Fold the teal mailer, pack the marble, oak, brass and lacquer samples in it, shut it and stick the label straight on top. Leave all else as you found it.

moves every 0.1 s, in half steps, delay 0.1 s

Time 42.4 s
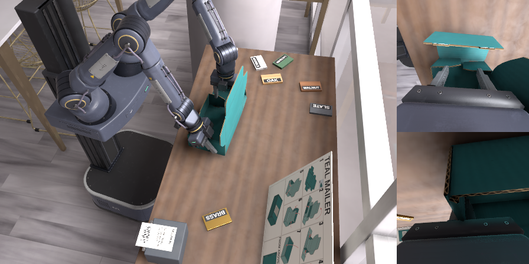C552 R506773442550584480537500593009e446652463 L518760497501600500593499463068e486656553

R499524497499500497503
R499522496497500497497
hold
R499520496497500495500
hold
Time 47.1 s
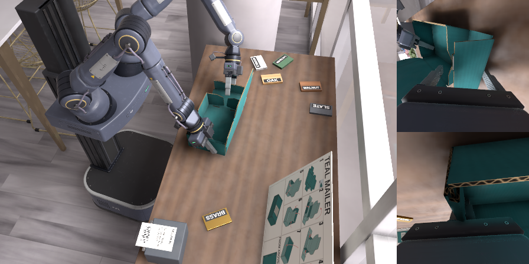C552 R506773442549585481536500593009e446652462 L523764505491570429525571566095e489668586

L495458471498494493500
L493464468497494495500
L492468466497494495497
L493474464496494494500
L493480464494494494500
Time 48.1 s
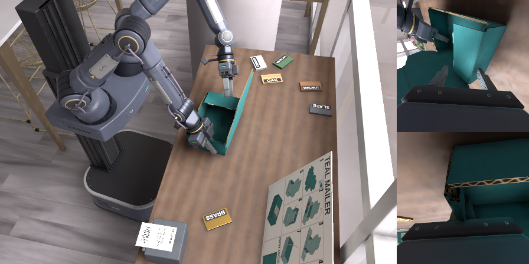C552 R506773442549585482536499593009e446652462 L521753493506565424523573564064e486664587

L503518497515496486496
L504520495524494483500
L501520492531494481496
L502522492534494479500
L501522492531496481497
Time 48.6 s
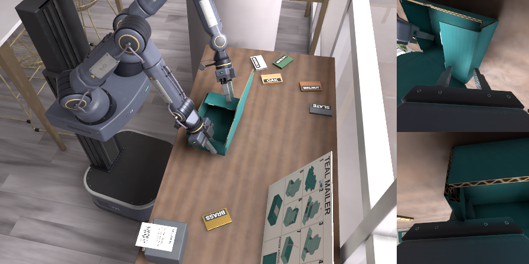C552 R506773442549585481537500593009e446652463 L523758493520576439529555578052e484657576

L502522492532496479500
L502522492534496479494
L506522496532496479500
L504522495530498480490
L506524500528498479500
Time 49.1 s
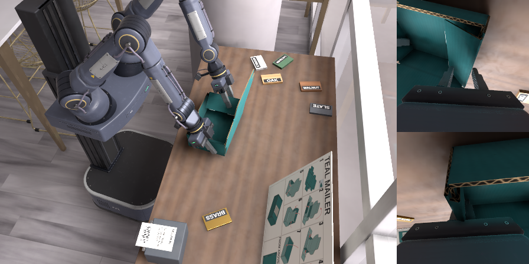C552 R506773441549585480537500593009e447652463 L524763492535585461533528590044e475646545

L505526497527500481490
L508526502523500482490
L508524502518500485490
L508528507509500490500
L508532507503500497493
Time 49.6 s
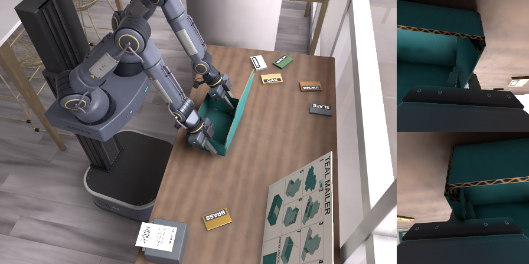C552 R506773441549585481537500593009e447653463 L525767494550584480535502594023e464648520

L506534508
L503534505502498501482
L503522505
hold
L498516499502498501500
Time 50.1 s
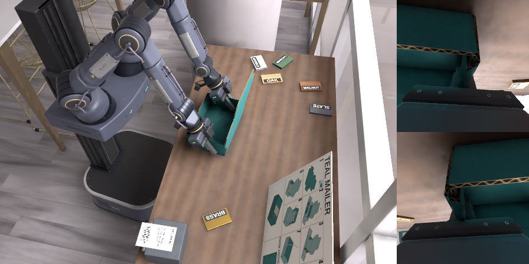C552 R506773441549585481537500593009e447653463 L527772495551583480536500593009e468651520

hold
hold
hold
R500520500498498493507 L498524499502498501507
L500532500
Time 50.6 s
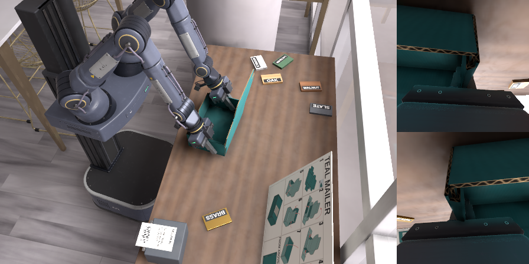C552 R506773441549585481537500593009e447653463 L527772495551583480536500593009e468651520

L500534500
hold
L500526500500498500507
R500520500497498495521 L500524500501498498520
L502522501499498496500
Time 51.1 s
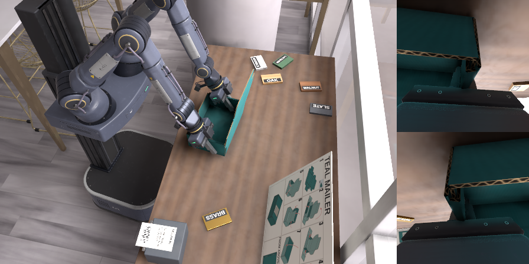C552 R506773441549585481537500593009e447653463 L526773495549585481536500593010e469652520

hold
hold
hold
hold
hold
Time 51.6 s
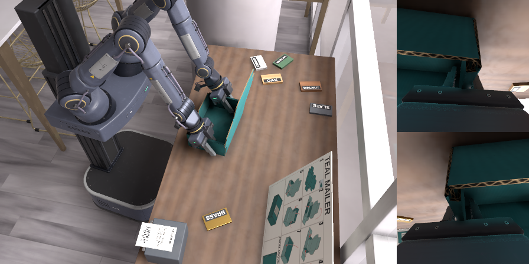C552 R506774442549585481536500593030e447653463 L526774495549585481535501594030e469653520

hold
R492496499 L494496500
R482470503 L483470501
R467436510 L468438509
R453408516 L455414517
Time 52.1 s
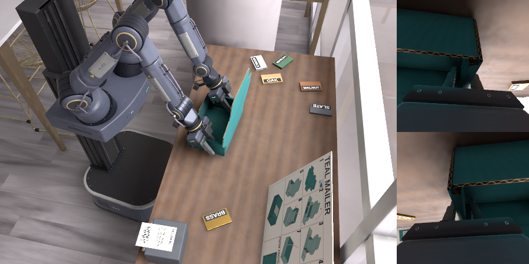C552 R504770442549585481536500593030e444650464 L524770495550585481535500594030e466650520

R462398515 L457406524
R486398504501502498507 L473406525500498500506
R511410472 L509414532501492504500
R524424438499498502521 L539426542503486509520
R522442412499480508500 L563452554503482511500
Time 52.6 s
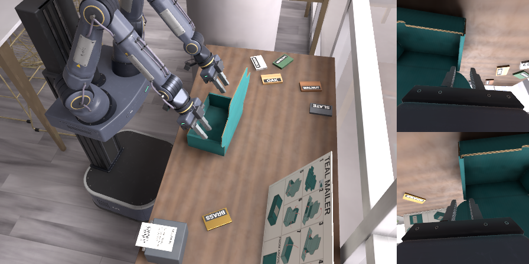C552 R499747442551584480537499593030e425635472 L518749501550585482533501594035e445635526

R513458401501464517530 L573480561502482513514
R505474392500456521500 L580496566502482513500
R502492389500452521515 L581502568503484511514
R499516391502450521500 L580506566503484511500
R500532395502452521500e544558415 L579512561503484511503
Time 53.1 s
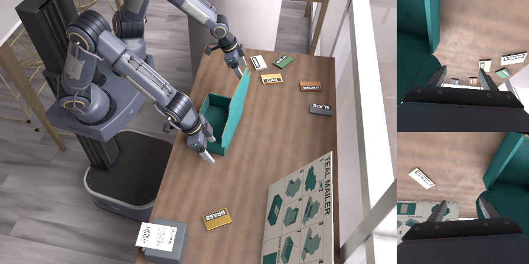C552 R503738414541591497502503600079e422636446 L539743518541591492516502599077e453638528

R503546400500452521500 L580522557503482511500
R507552406500456519500 L580534551500482513500e579564490
R508556404500472513500 L580544547500482513500
R507556406 L578550544501484511500
R507552412 L571548540501486509500
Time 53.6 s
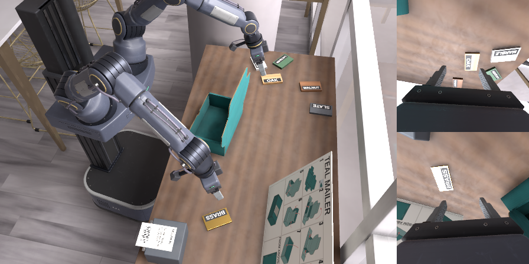C552 R505751387524597509468499595079e434654426 L561751532531595499500501600080e473652527

R507546420 L564544535502488507500
R505532445 L543530522501492504500
R500514473 L521514513499496502500
R499502491
hold
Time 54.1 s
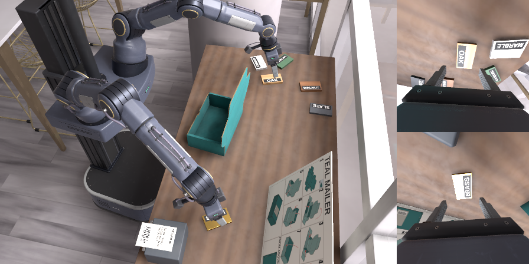C552 R506759372525597509468500595079e439669416 L573759538526597502493500600080e487668529

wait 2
L499500502
L499506502
L503540505
L506574508
L504574508
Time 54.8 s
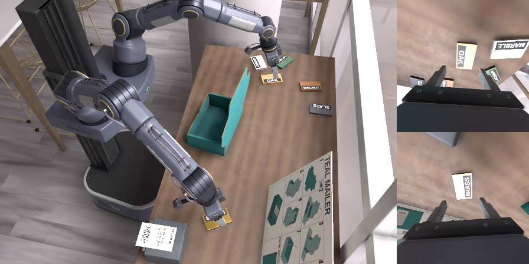C552 R506759372525597508468500595079e439669416 L573760538526597502493500600080e488670530

L501550504
L497530501
L499516502
L498508499
hold
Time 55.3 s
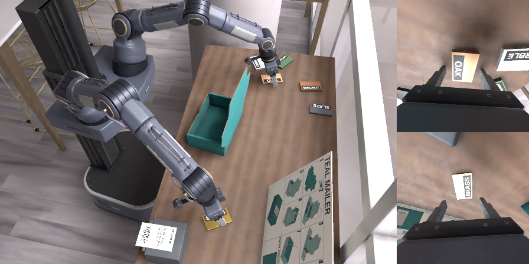C552 R506759372525597508468500595079e439669416 L574775540526597502493500600080e492677530

L497498501
L497498501500500500460
L497498501500500500460
L497498501500500500460
L499498502500500500460
L499498502500500500460
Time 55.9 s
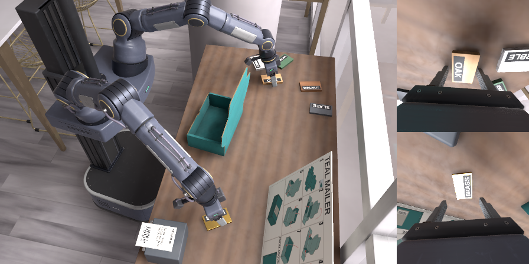C552 R506759372525597508468500595079e439669416 L574776539526597502493500600069e492677530

L499498502500500500490
L497492501500500500490
L497454501500500500490
L496412499e478458495
L490390499500502500500e470444497
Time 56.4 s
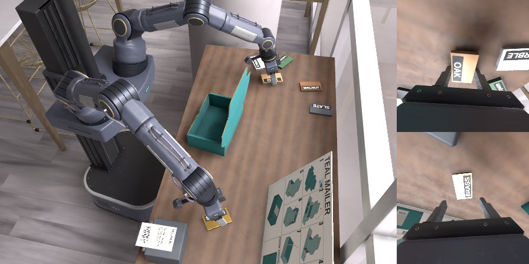C552 R506760372525597508468500595079e439669416 L574772539526597502493500600054e491675530

L478396495500504500500e463440497
L449424490500508500500
L418454480500512500500
L399478474500516500500
R497498501 L393490474500516500500
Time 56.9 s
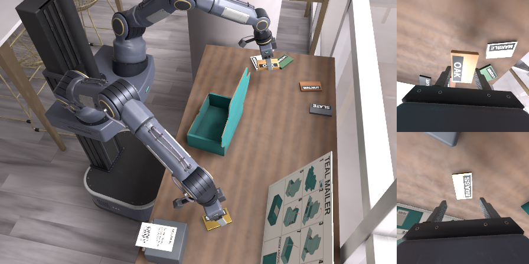C552 R506760372525597508468500595079e439669415 L567751538526596501497500600054e479657529

L393496474499514502500
L394496470501514503500
L399498455502514501500e436464484
L412498440500514500500e441476475
L430500423500514500500
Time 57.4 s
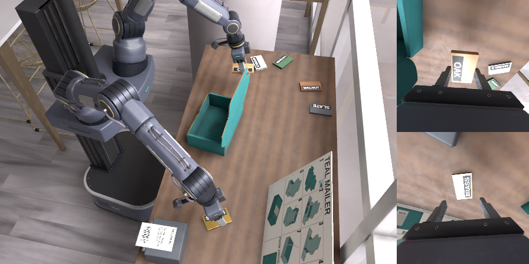C552 R506760372525597508468500595079e439669415 L537749528526596497512500599054e461642528

L441500408499516502500
L450502402499516502500
L452502401500514500500
L453502399500514500500
L454502401500514500500
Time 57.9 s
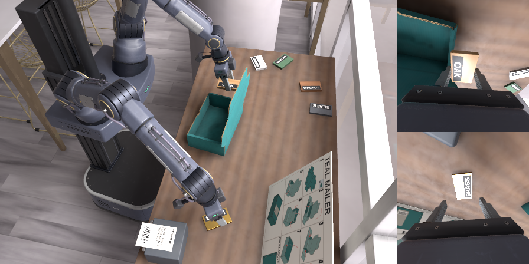C552 R506760372525597508468500595079e439669415 L522749504525597494525500597054e449641519

L457502406498514499500
L461500420498512499500e470516463
L473500447500510500500
L486500472
hold
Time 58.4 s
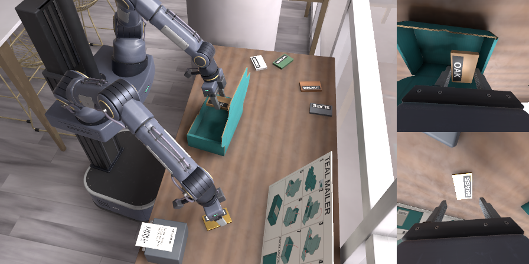C552 R506760372525597508468500595079e439669415 L511750482525597491536499593054e440644509

L497498501497500501500
hold
hold
hold
hold
L501498504
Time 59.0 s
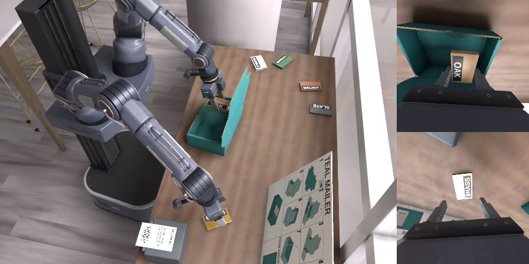C552 R506760372525597508468500595079e439669415 L511750481524597490537500593054e440644509

L500498506
hold
hold
hold
R500538506500498500500 L506534500
R501574509500496500500 L514568496
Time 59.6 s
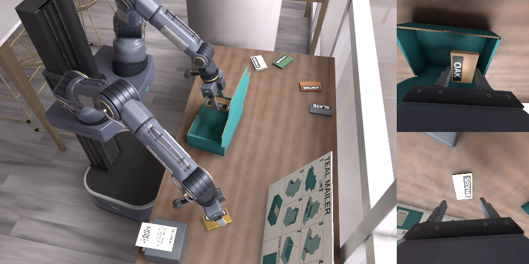C552 R506760372525597508468500595079e439669415 L511750481524597490536500593054e440644509

R500578506 L519588493
R499548504 L516580495
R497528503 L509568499
R497516503500500500460 L501550503
R499506502500500500460 L497532501
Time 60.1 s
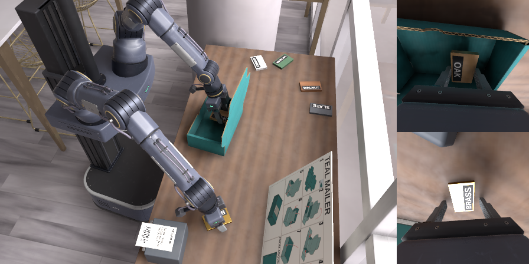C552 R506774373524597509466500594079e441677413 L515768480524597491536500593054e451654503

R499500502500500500460 L497520501500500500514
R499498502498500499460 L499508502
R499498504498500499460
R499498504500500500490
R499498504500500500490
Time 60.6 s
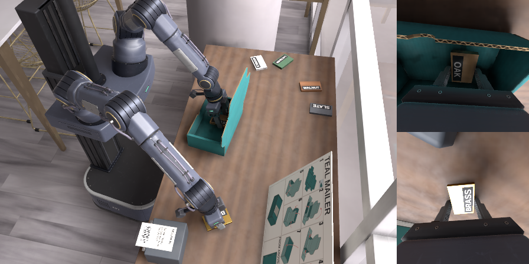C552 R506776373525597508466500594054e442678413 L515775480524597491536500593066e454657502

R499498502500500500490
hold
hold
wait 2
L499492502
L499454502
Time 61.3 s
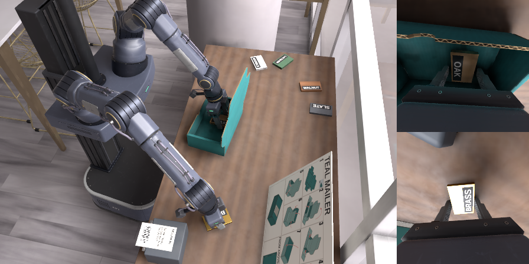C552 R506776373524597509466500594054e442678413 L515775480524597491536500593068e454657502

R499490502 L501410504501502498500e458458518
R499454502 L504390514500506500500e458448533
R499410504 L511398531502510501500e477450545
R497386510500502500500 L529436562503520503500e520462557
R494390519500506500500 L545472588505528504504
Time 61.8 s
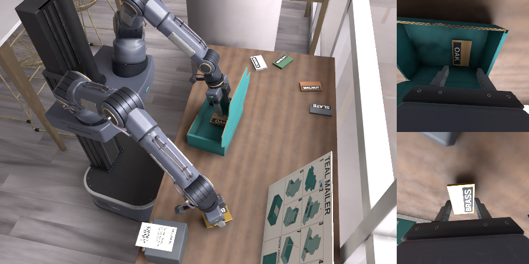C552 R506768373524597509466500594054e440673414 L516755482524597490540499592068e446647509

R487418548500514500500 L554500601505530504500
R481448580500520500500e481422559 L552508601505530504507
R474470601500522500500 L551510604505532504500
R470486606499524502500 L551510603505532504503
R470494606499524502500 L552508601503530503500
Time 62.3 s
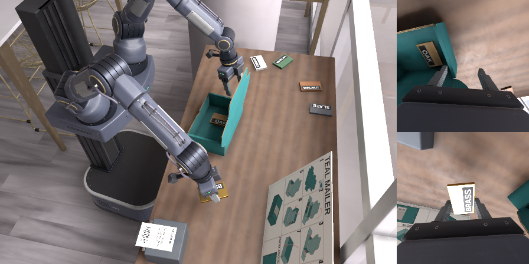C552 R503750385526596506477500597054e434653427 L528752504518598489561498579075e462643527

R472494608500524500500 L553510603505532504500
R472494607500522500500 L553510603505532504500e555526558
R472494607500522500500 L554510601505532504500e552530553
R478496607502524501500 L554510601503530503500e551534552
R489496608502524501500 L551510603503530503503
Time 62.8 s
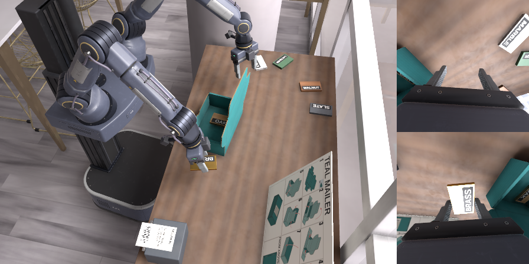C552 R495749415526596499500500600054e428640444 L543756533510599489583498556078e476648544

R506498607499524502500 L550510600505532504500
R518500607500524500500 L552510601505532504500
R527500605500524500500e523510600 L554510601505530504500
R528500602500522500500e520518601 L548508593505528504500
R530500598500520500500 L529504560502520501500
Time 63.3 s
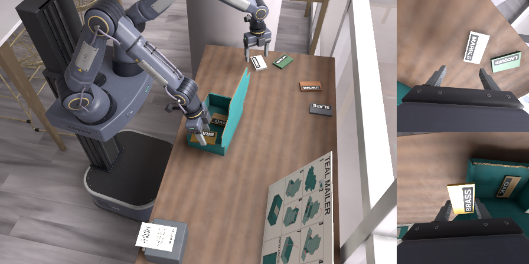C552 R498749443525597494523500597054e430638467 L557759560503600491595500531081e488659558

R525500586500520500500
R516498555501514498500 L498496499501500498500
R505498529
R500498506
R499498502500500500500
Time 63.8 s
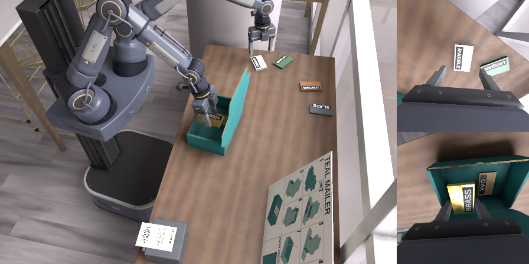C552 R503750461524596490536500593054e432642484 L561759567502600491597500523081e491664562

hold
hold
R496496499
hold
R497496497 L497496497
R497496497 L497496495
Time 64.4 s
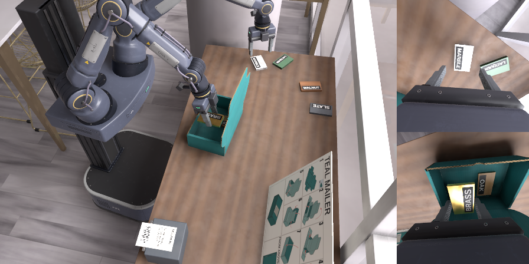C552 R504750462524597490536500593054e432642485 L561759567502600492597500523081e491664562

hold
L497498497
hold
hold
R501534496 L497538501500502500500
R506570494502502501500 L496576501
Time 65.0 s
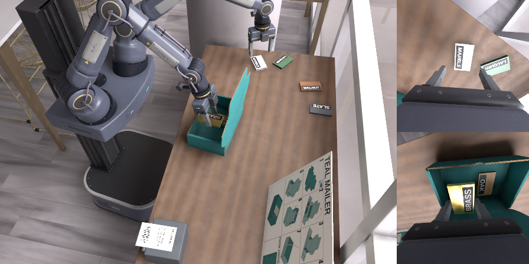C552 R504750462524597490536500593054e432642484 L561759567502600492597500523081e491664562

R511588493 L498578499
R510582495 L498550499
R503566497 L496528499
R499546497 L496516499500500500460
R498530499 L498506499500500500460
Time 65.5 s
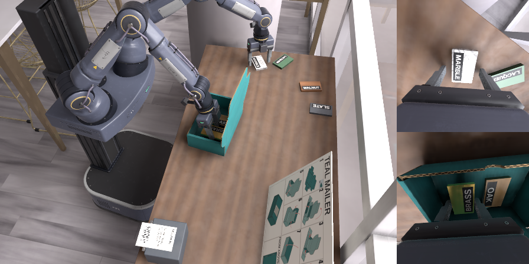C552 R506768460524597491537500593054e444653482 L561774567502600492598500522081e495672562

R498520499500500500513 L498500499501500498460
R498508499
hold
L498496499500500500460
L498498499500500500460
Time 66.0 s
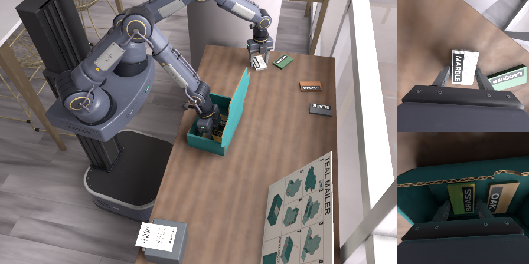C552 R506775460524597491537500593068e447656481 L561776567502600492598499522055e496672562

L498498499500500500490
L498498499500500500490
L498498499500500500490
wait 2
R498492499
R498456499
R496416499 L496490499
R492394493e446446510 L496454499
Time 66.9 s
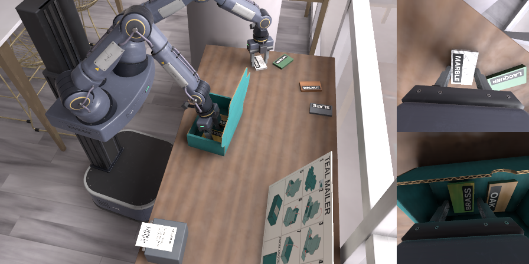C552 R506772460524597491537500593067e446654482 L561776567502600492598500522055e496672562

R484398484500500500504 L497414497
R465420464 L496392494500498500500e471450491
R447444441500500500509 L490396486500496500500e469450486
R435466429 L474418462500486500500
R428480422500500500504 L457444438500476500500
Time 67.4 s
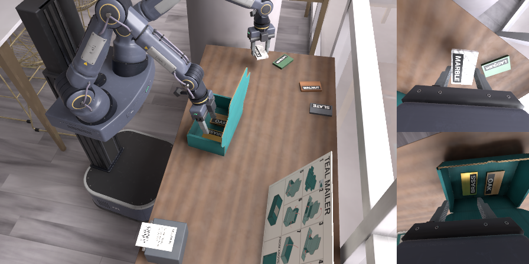C552 R500749454524597491537500593075e431640479 L560757566503600491597500523055e490661561

R426486422 L444470419502472501500
R427484420 L440486411502470501500
R428484424 L440496411499472502500
R430486429 L440496411497472501500
R456492454 L441496414500472500500e461476445
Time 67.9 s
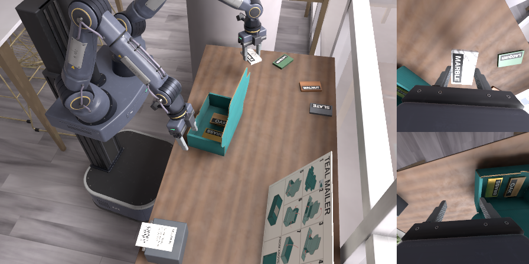C552 R482745433524597491537499593079e419632463 L547749546504600493589500546055e478648551

R481496481 L440494411500470500500e458478440
L441496410500470500500e458482442
L440496411500472500500e457486444
L442498412500472500500
L445498411499472502500
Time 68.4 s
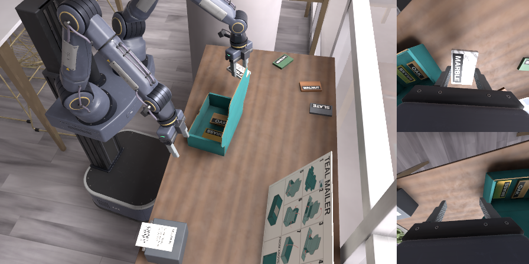C552 R476744427524597491537500593079e415630459 L532749523506600494574499568055e467642536

R499500502 L448498408499470502500
L450500406500470500500
L451502404500470500500
L454502408500472500500e456516433
L457502411498474499500e456520435
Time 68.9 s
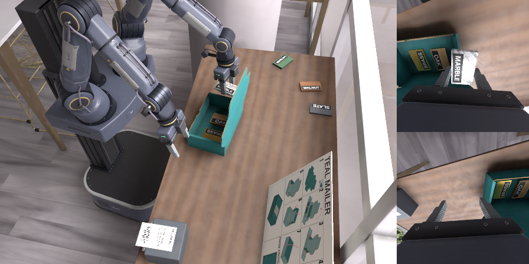C552 R476744427524597491537500593079e415630459 L519749498507600496553499585055e456643521

L460500422498476499500e462518448
L470500448500484500500
L485498474500492500500
hold
hold
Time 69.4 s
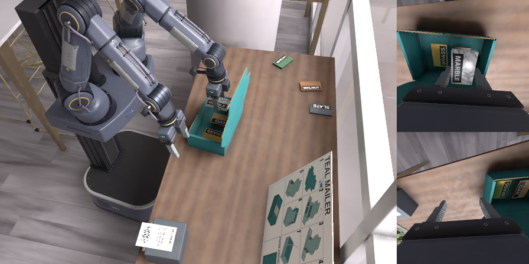C552 R476744427524597491537500593079e415630459 L511750481508600497537499593055e447647509

hold
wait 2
R501498504 L499498504
hold
hold
L499498502
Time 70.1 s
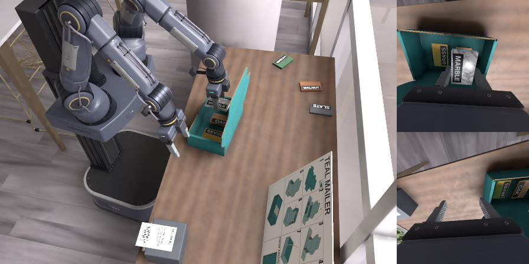C552 R476744428524597491537500593079e415630460 L511750481508600497537500593055e447646509

hold
L499504502
L506528500
L514556496
L521572494
L517568493498498499500
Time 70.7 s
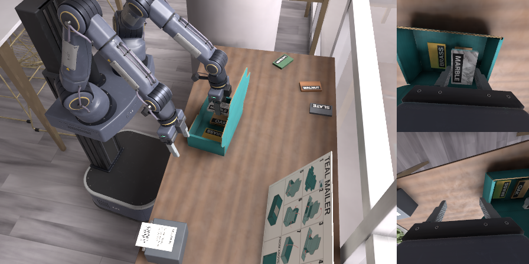C552 R476744428524597491537500593079e415630460 L513758481508600497537500593055e451650507

L509558497
L502546501
L499530502
L497520501500500500513
L499508502
